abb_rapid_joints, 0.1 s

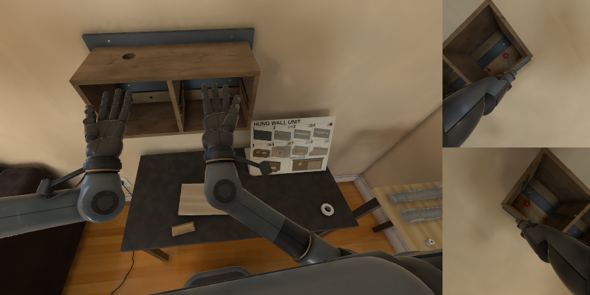R joints 3 19 -46 122 -93 -52 -94, 461 -65 654, 44 -3 90, 90 -5 -44, 28, tips 58 103 74, 33 143 96, 6 153 101, -22 141 101. L joints 55 86 -94 135 -65 -86 -51, 475 203 653, 44 -3 90, -90 6 44, 28, tips 58 -103 74, 33 -143 97, 6 -153 101, -22 -144 97. Torso joints 762. Base. Head -9 52. Camera 125 -11 870, 61 -9 -78, -15 -99 0
T_ROB_R: MoveAbsJ [3.1,18.8,-45.9,122.0,-93.3,-52.1,-94.5], vmax, fine, tool0;
T_ROB_R: g_MoveTo 28.1;
T_ROB_R: Set_thumb [58.0,103.3,74.1];
T_ROB_R: Set_index [33.4,143.1,96.1];
T_ROB_R: Set_middle [5.6,152.6,100.9];
T_ROB_R: Set_ring [-21.5,141.2,101.0];
T_ROB_L: MoveAbsJ [55.1,85.6,-93.8,134.7,-65.0,-85.8,-50.9], vmax, fine, tool0;
T_ROB_L: g_MoveTo 28.0;
T_ROB_L: Set_thumb [58.4,-103.3,73.7];
T_ROB_L: Set_index [33.3,-142.7,96.6];
T_ROB_L: Set_middle [5.6,-153.0,101.3];
T_ROB_L: Set_ring [-21.8,-143.9,96.8];
Set_torso [762.0];
Set_base [0.0,0.0,0.0];
Set_head [-8.7,51.7];

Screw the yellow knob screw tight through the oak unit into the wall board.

T_ROB_R: MoveAbsJ [3.2,18.6,-46.1,121.9,-93.4,-52.2,-94.7], vmax, fine, tool0;
T_ROB_R: g_MoveTo 27.6;
T_ROB_R: Set_thumb [57.8,103.4,74.1];
T_ROB_R: Set_index [33.0,143.1,96.1];
T_ROB_R: Set_middle [5.6,152.6,100.8];
T_ROB_R: Set_ring [-21.5,144.2,97.0];
T_ROB_L: MoveAbsJ [55.0,85.9,-93.8,134.7,-65.2,-85.7,-50.5], vmax, fine, tool0;
T_ROB_L: g_MoveTo 28.2;
T_ROB_L: Set_thumb [58.1,-103.7,73.8];
T_ROB_L: Set_index [32.8,-141.9,97.4];
T_ROB_L: Set_middle [5.6,-152.8,101.5];
T_ROB_L: Set_ring [-21.7,-144.1,97.1];
Set_base [0.0,0.0,1.5];
